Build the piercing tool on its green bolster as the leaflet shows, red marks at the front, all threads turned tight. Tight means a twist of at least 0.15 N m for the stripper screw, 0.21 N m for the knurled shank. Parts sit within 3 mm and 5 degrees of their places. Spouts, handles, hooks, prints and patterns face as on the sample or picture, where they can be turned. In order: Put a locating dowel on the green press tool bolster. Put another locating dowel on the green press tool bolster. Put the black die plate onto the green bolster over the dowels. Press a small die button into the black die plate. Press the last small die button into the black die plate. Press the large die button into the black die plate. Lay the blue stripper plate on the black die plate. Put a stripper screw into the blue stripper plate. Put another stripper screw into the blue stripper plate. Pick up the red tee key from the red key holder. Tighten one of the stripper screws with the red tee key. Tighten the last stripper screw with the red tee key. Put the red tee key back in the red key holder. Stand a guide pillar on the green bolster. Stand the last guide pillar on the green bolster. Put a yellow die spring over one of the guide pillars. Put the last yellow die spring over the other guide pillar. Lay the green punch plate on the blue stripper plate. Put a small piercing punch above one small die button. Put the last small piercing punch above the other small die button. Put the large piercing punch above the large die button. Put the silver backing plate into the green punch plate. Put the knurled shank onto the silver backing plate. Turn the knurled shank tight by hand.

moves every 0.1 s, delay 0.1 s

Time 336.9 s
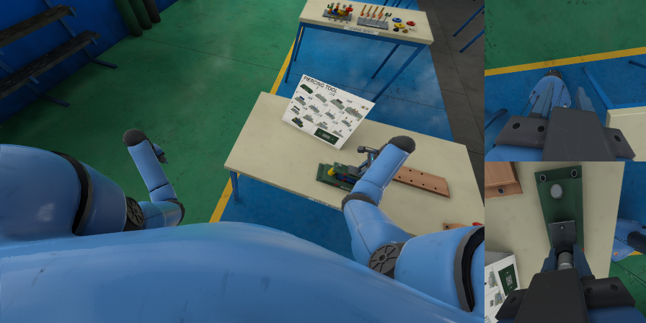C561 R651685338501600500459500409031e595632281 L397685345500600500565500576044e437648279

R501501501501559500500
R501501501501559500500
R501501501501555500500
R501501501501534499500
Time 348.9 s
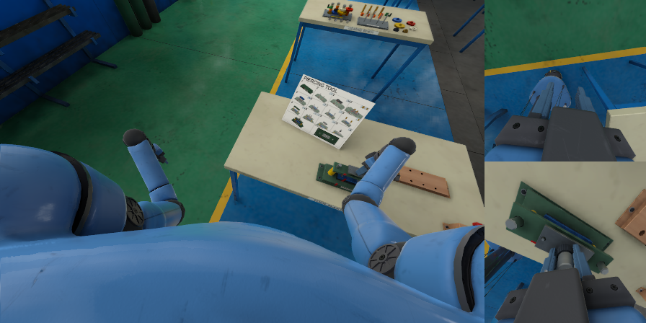C561 R651686338500600501597500523031e596632280 L397685345500600500565500576044e437648279

R501500502501559500500
R501500502501558500500
R501500502501558500500
R502500502501559500500
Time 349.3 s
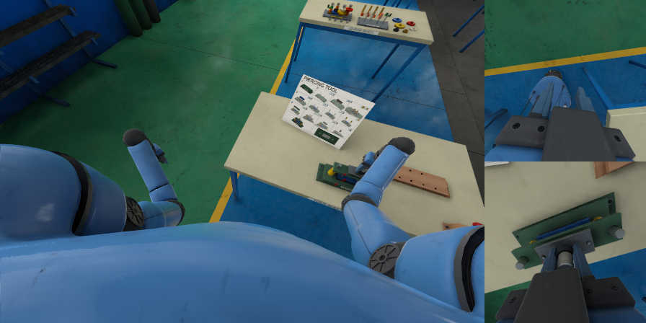C561 R651686338500600500579500439031e595632280 L398685345500600500565500576044e437648279

R502500502501559500500
R502500502501559500500
R502500501501559500500
R502500501501559499500
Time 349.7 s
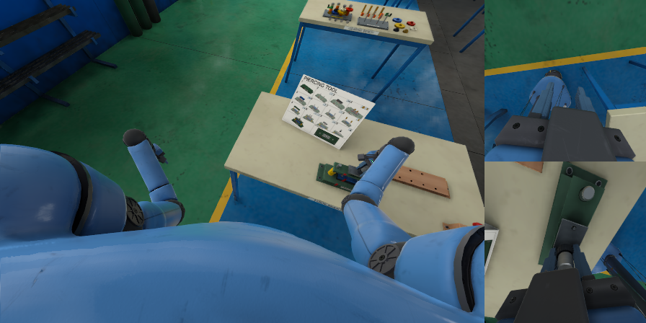C561 R651686338500600500502500400031e596632281 L398685345500600500565500576044e437648279

R502500501501559499500
R502500500501559499500
R503500500501559499500
R502500500501559499500
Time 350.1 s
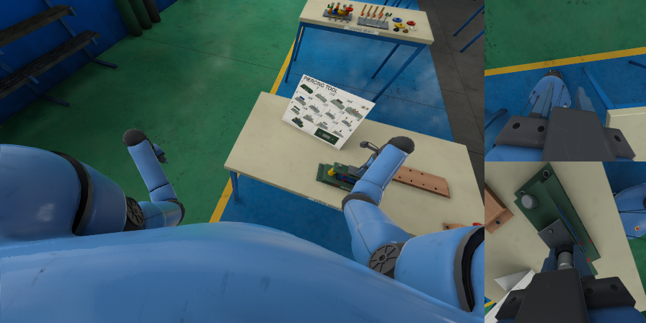C562 R651687338500600499424500436031e596632281 L397685344500600500565500576044e437648278

R502500500501555499500
R502500499500534499500
R501500499500512499500
hold
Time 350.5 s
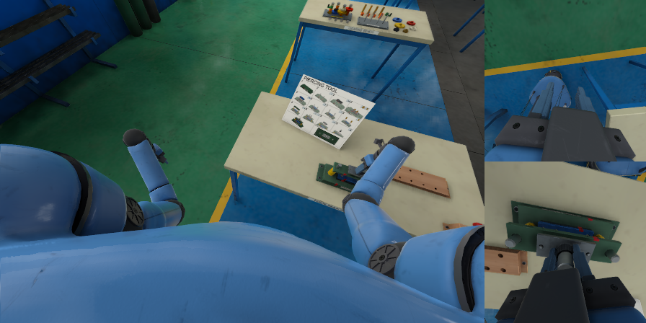C562 R651687338500600499400500503031e596632281 L397685344500600500565500576044e437648278

hold
R501500499500499499510
R501500499500499499509
hold
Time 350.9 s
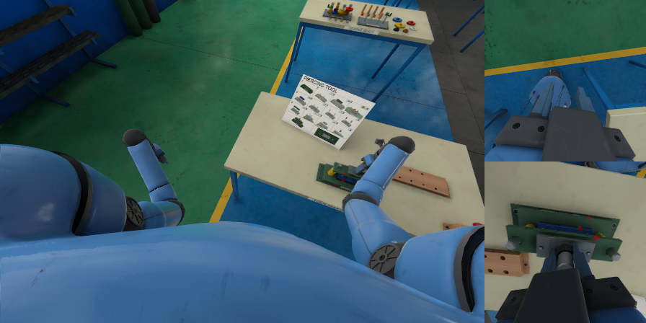C562 R651687338500600499400500505032e596632281 L397685344500600500565500576044e437648278

R501500500500496499500
R500499500500475500500
R500499500500453500500
R500500500500444499500
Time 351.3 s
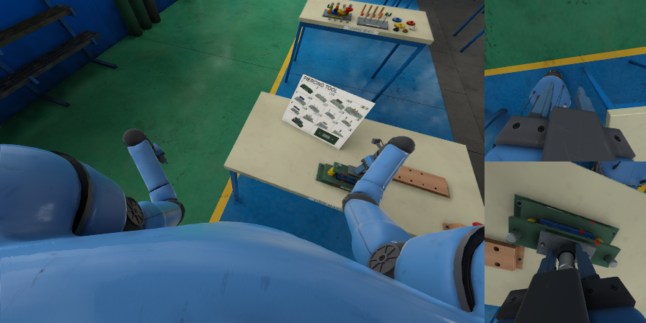C561 R651686338500600499402500479040e596632281 L397685344500600500565500576044e437648278

R499500500500442499500
R499500500500441500500
R500500499500441500500
R500500499500441500500
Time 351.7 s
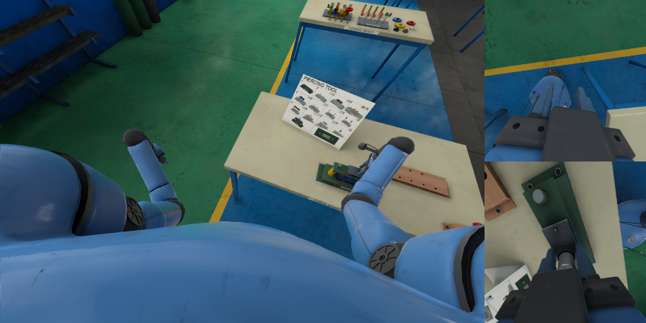C561 R651687338501600501454501411040e595632280 L397685344500600500565500576044e437648278

R500500500500442500500
R500499500499441500500
R500499499499441499500
R500500500500441500500
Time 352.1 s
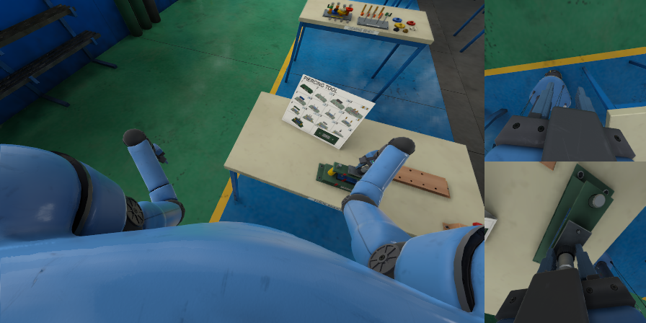C561 R651687338501600501541500409040e595632280 L397685344500600500565500576044e437648278

R500500500500441500500
R501499499500441500500
R500500499500442500500
R500500500500442499500
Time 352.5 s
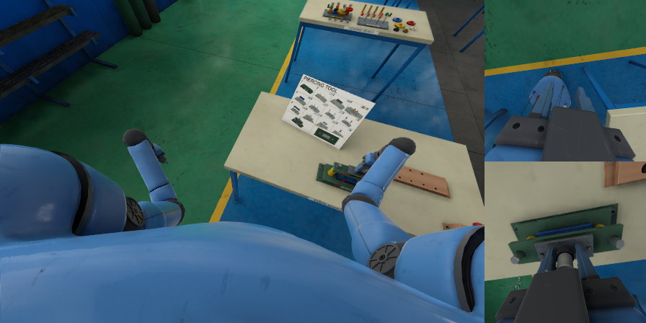C561 R651687338500600501597501475040e595632280 L397685344500600500565500576044e437648278

R500500500500441499500
R500499500500441500500
R500499500500442500500
R500500499500441499500
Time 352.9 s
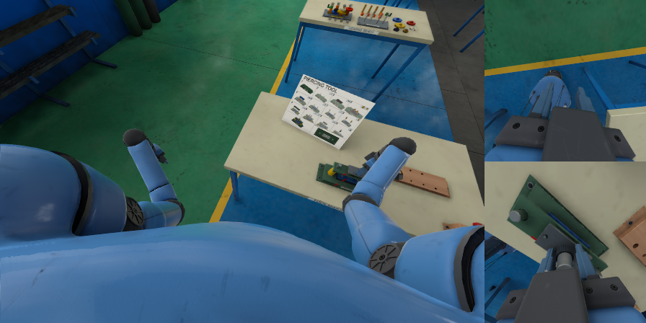C561 R651686338499600501581500559040e596632280 L397685344500600500565500576044e437648278

R500500499500441499500
R500500500499441499500
R500500501499441499500
R500500501500441500500
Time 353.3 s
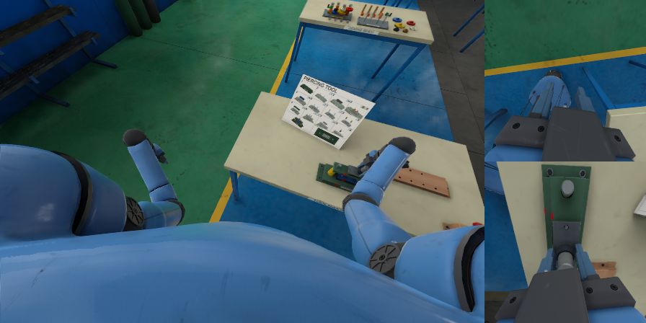C561 R651687338500600500504500600040e596632281 L397685344500600500565500576044e437648278

R500499500500445500481
R500499500500466500500
R500500500500488500500
hold
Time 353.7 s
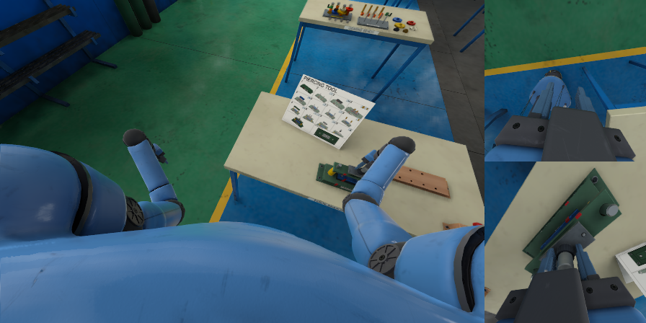C562 R651687338500600500444500583040e596632281 L397685344500600500565500576044e437648278

R500499499500505500500
R500499499500525500500
R500499499500547500500
R500499500501557500500
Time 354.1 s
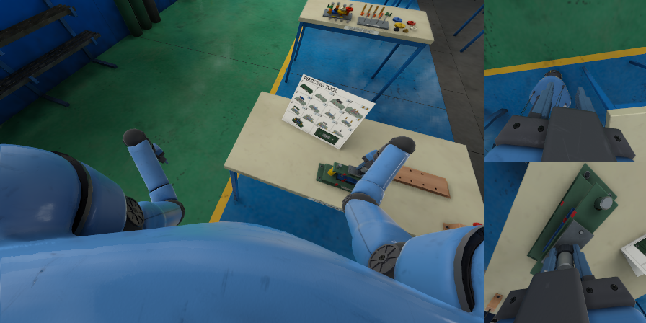C562 R651687338500600500467500594031e596632281 L397685344500600500565500576044e437648278

R500499500501559500500
R500499500501559500500
R500499500501558500500
R500499501501559500500
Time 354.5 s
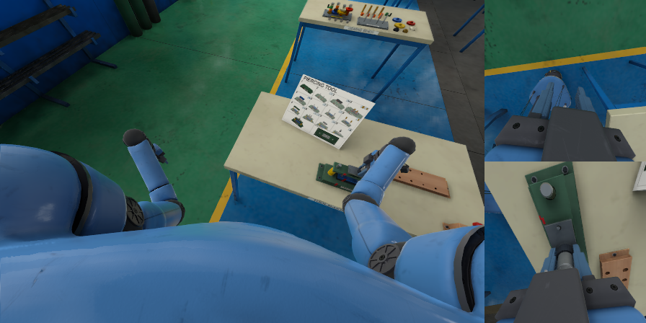C561 R651687338500600500552500585031e596632281 L397685345500600500565500576044e437648279

R500499501501559500500
R500499501501559500500
R500499501501559500500
R500500502501559500500
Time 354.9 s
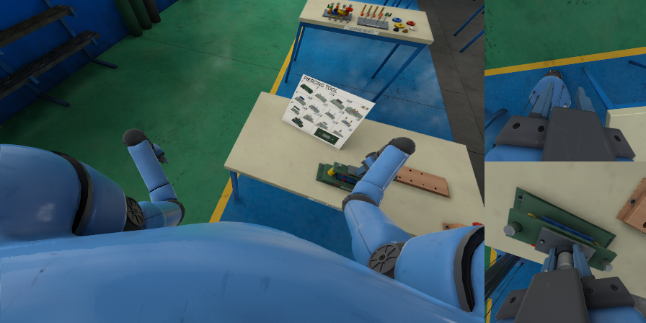C561 R651687338500600500599500512031e596632280 L397685345500600500565500576044e437648279

R501500502501559500500
R501500502501559500500
R501500502501559500500
R502500502501559499500
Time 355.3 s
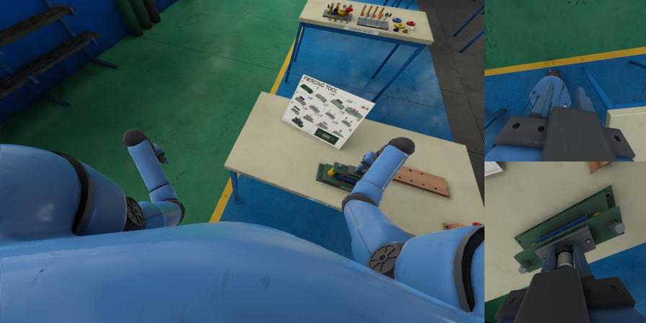C561 R651687338500600500572500431031e596632280 L398685345500600500565500576044e437648279

R502500502501559499500
R502500501501559499500
R502500501501559499500
R502500501501558499500
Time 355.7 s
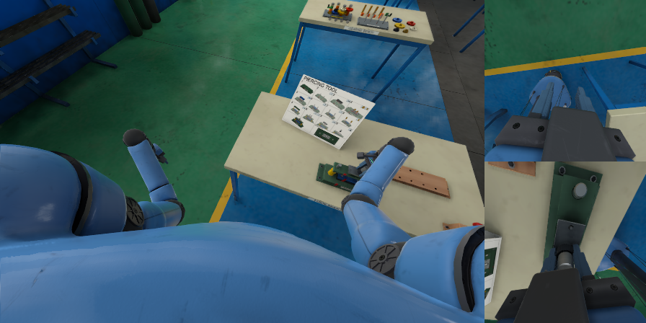C561 R651687338500600500491500400031e595632280 L397685344500600500565500576044e437648278

R503500501501559499500
R503500500501559499500
R503500500501559499500
R502500500500559500500
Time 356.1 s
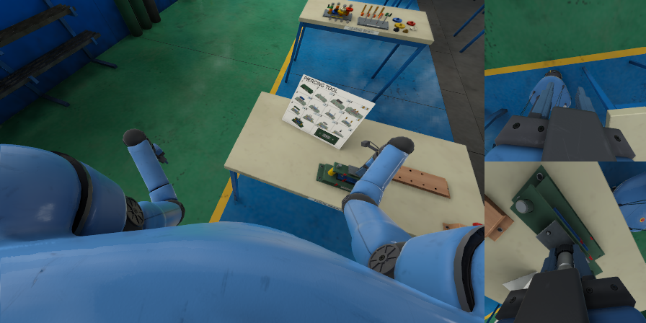C561 R651687338500600500417500444031e596632281 L398685344500600500565500576044e437648278

R502500500500555500500
R502499499500534499500
R501499499500512499500
hold
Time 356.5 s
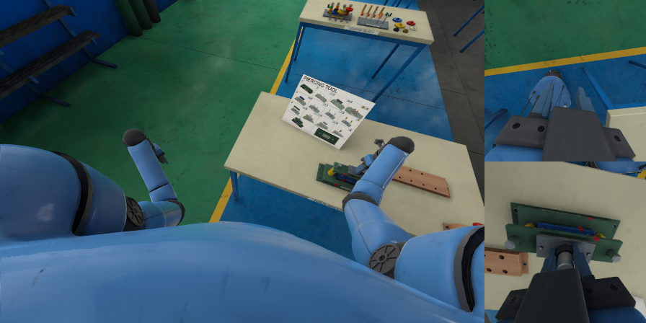C562 R651687338500600499400500505031e596632281 L397685344500600500565500576044e437648278

hold
R501499499500499499510
R501499499500499499509
hold
R501500499500496500500
R500501500500476500500
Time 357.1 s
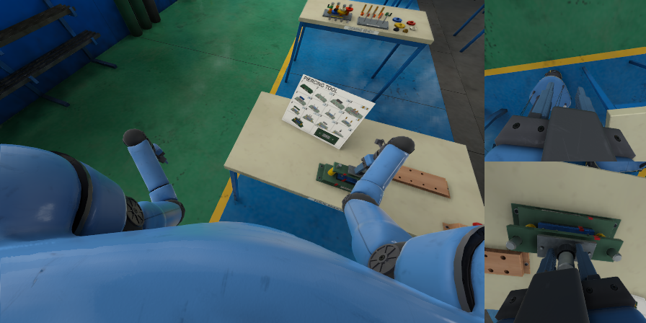C562 R651687338501600500400501505041e596632281 L397685344500600500565500576044e437648278

R500500500500454499500
R499500500500444499500
R499500500500442500500
R499499499500442500500
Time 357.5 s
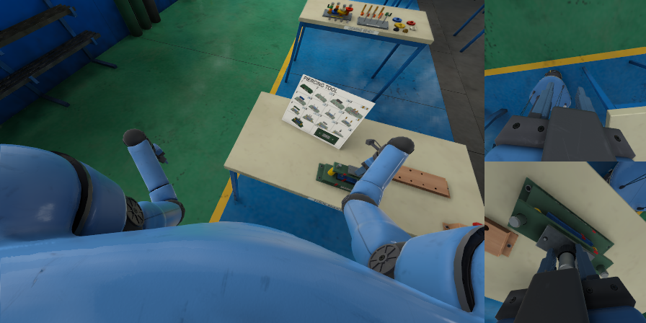C562 R651687338501600500414501450040e595632280 L397685344500600500565500576044e437648278

R500499499500442500500
R500500499499442500500
R500500500499442500500
R500500500500443500500
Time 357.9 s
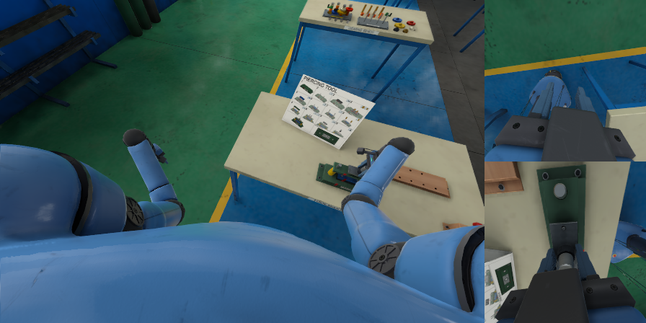C561 R651687338501600501484501401040e595632280 L397685344500600500565500576044e437648278

R500500500500442500500
R500500499500442499500
R500499499500442499500
R500499499500442500500
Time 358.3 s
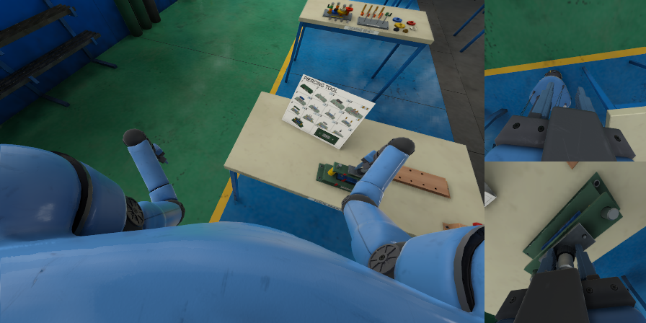C562 R651687338501600501566500424040e595632280 L397685344500600500565500576044e437648278

R500499500500442500500
R501500500500442500500
R501500500499442499500
R500500500500443499500
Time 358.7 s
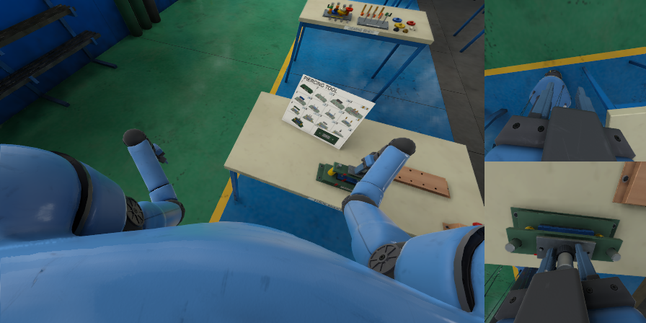C561 R651687338499600501600500503040e596632280 L397685344500600500565500576044e437648278

R500500500500442500500
R500500499500442500500
R500499500500446499481
R500499500500466499500
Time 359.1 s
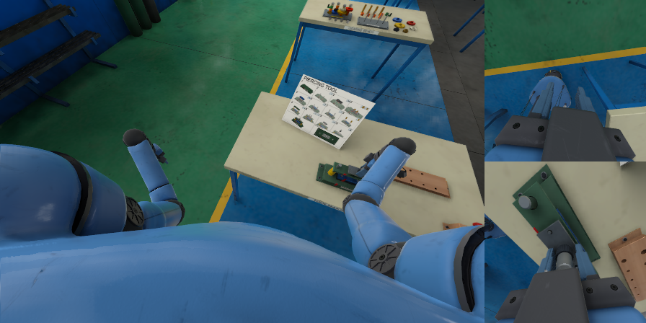C561 R651687338499600501562500579040e596632280 L397685344500600500565500576044e437648278

R500500500500488500500
hold
R500500500500505500500
R500500500500525500500
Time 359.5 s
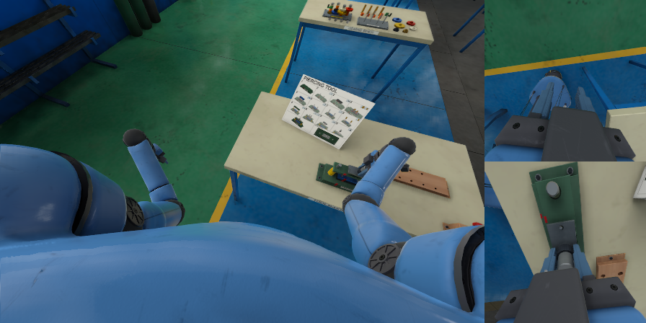C561 R651687338499600501535500594031e596632281 L397685345500600500565500576044e437648279

R500500500500546500500
R500500500500556500500
R500500501500559501500
R500500501500558501500
